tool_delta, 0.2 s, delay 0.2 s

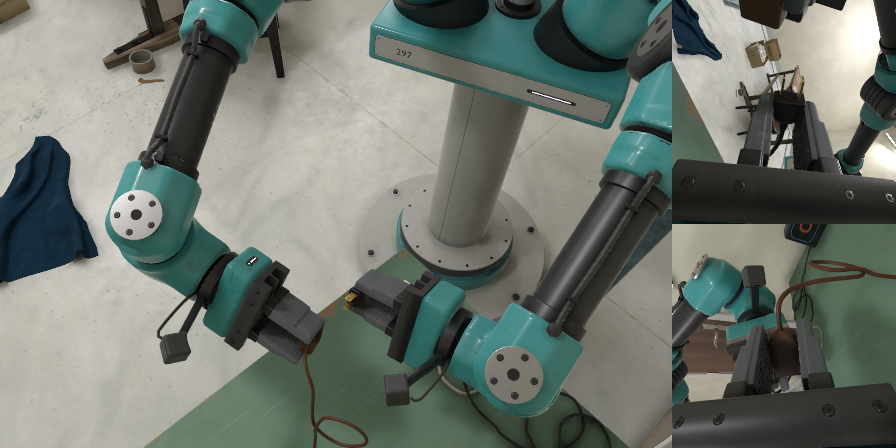R -36 610 294, 83 22 -52, -41 87 -29, 24. L 39 627 358, -83 8 56, 18 -90 40, 21. Camera 1546, 0 81 59, 100 0 0

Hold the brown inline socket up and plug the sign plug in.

R513485490513521521476 L520500519491520486479
